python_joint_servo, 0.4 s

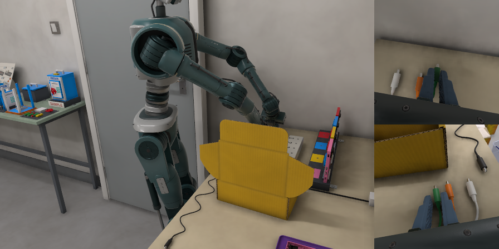R joints 58 -6 -119 48 74 -101 -5, 367 -126 16, -24 -72 -65, -95 31 0, 17. L joints 69 16 -121 62 52 -76 -46, 532 262 39, 24 61 -75, 91 -42 -5, 10. Torso joints 498. Base. Camera 281 -1260 676, -13 92 -38, 99 12 -6
right.servo_j([1.005, -0.103, -2.072, 0.833, 1.292, -1.762, -0.087])
right.gripper.move(0.017)
left.servo_j([1.204, 0.282, -2.115, 1.074, 0.904, -1.320, -0.801])
left.gripper.move(0.010)
torso.move(0.498)
base.move(0.000, 0.000, 0.000)

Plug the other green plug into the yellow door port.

right.servo_j([1.012, -0.083, -2.088, 0.857, 1.303, -1.748, -0.080])
left.servo_j([1.202, 0.279, -2.115, 1.070, 0.904, -1.319, -0.802])
left.gripper.move(0.000)
